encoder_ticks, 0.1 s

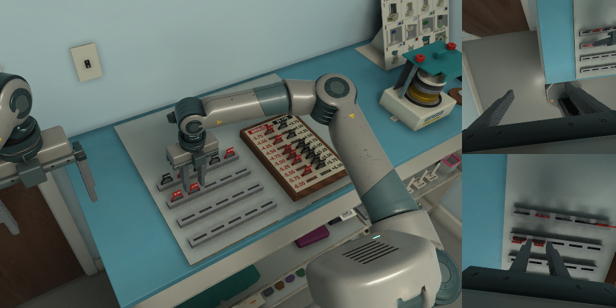R joints 107 16 -100 91 -74 84 -107, 610 -18 65, 0 0 -100, -1 -100 0, 36. L joints 151 45 -122 97 -49 101 -136, 502 319 327, 0 0 -100, 0 -100 0, 128. Torso joints 618. Base. Camera 21 271 917, 55 -38 -74, -52 -85 5
3264,2235,907,3086,1204,3008,834,36,3762,2564,658,3151,1485,3195,496,128,618,0,0,2048

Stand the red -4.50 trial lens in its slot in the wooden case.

3262,2236,905,3089,1201,3005,837,36,3762,2565,658,3152,1485,3195,496,128,618,0,0,2048
